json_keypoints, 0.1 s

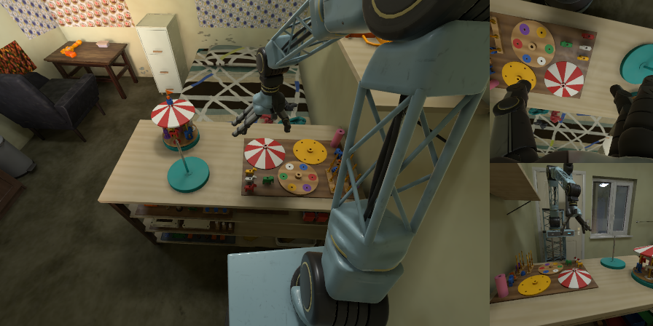R 633 65 312, 0 0 -100, 1 100 0, 152, tips 0 -89 176, 30 124 158, 0 86 179, -30 124 158. Camera 15 198 900, 61 -5 -79, -8 -100 0
{"arm": {"points": [632.7, 64.9, 432.4, 632.3, -21.1, 312.5, 633.2, 150.7, 312.3], "thumb": [0.0, -88.8, 176.4], "index": [30.3, 124.1, 157.6], "middle": [0.0, 86.4, 178.6], "ring": [-30.3, 124.2, 157.6]}}

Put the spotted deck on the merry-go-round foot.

{"arm": {"points": [623.4, 45.9, 419.2, 619.8, -31.4, 299.5, 635.4, 121.8, 299.1], "thumb": [0.0, -78.7, 175.4], "index": [30.3, 124.8, 157.0], "middle": [0.0, 76.4, 177.6], "ring": [-30.3, 124.8, 157.0]}}
